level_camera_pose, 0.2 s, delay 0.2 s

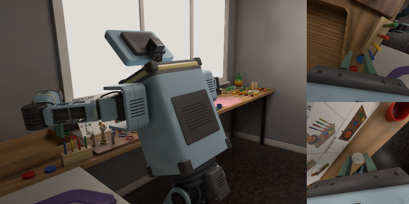R 157 511 1739, 1 100 1, 99 -1 11, 37. L -526 430 1174, 1 100 1, 77 0 -64, 33. Base. Camera 584, -1 22 97, 100 4 0
R539628685501600501599499511037 L369607544501600501577500436033 B500500500

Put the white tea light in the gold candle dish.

R520625669500600500597500526035 L369608544
